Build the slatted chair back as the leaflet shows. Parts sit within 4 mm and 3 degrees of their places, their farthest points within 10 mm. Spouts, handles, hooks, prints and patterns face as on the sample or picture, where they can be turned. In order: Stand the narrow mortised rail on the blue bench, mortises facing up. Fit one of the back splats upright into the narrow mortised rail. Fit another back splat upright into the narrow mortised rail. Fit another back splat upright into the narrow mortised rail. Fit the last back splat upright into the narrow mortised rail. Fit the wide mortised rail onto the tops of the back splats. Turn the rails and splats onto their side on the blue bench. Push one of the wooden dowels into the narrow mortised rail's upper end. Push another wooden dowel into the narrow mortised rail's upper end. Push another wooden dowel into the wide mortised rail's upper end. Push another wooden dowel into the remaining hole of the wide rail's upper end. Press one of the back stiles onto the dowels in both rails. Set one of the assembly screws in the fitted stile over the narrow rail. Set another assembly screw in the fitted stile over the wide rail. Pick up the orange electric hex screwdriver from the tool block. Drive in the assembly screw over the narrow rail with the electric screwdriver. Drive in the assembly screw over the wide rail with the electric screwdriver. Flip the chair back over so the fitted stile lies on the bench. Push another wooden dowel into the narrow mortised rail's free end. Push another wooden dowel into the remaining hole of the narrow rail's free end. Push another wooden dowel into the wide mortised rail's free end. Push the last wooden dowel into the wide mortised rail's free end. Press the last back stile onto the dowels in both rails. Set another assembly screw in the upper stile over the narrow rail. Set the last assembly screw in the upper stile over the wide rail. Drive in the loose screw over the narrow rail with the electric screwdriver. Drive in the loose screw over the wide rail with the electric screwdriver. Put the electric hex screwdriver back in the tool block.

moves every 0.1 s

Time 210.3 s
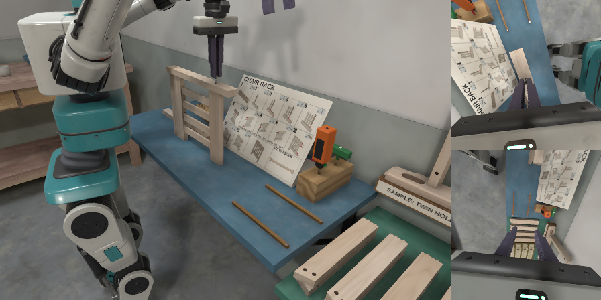C529 R528509413521598494580486558048e472482369 L494561480500600500411500454009e446503537

hold
hold
hold
hold
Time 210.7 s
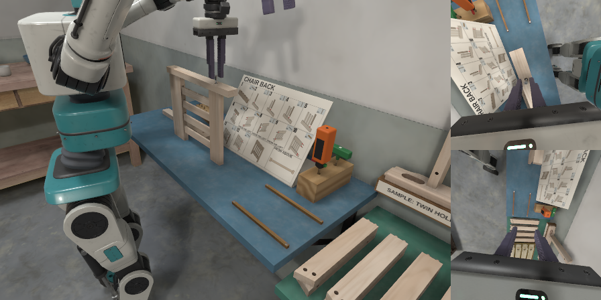C529 R528509413521598494580486558048e472482369 L494561481500600500411500454021e446503538

hold
L500498501
L500487504
L499477511
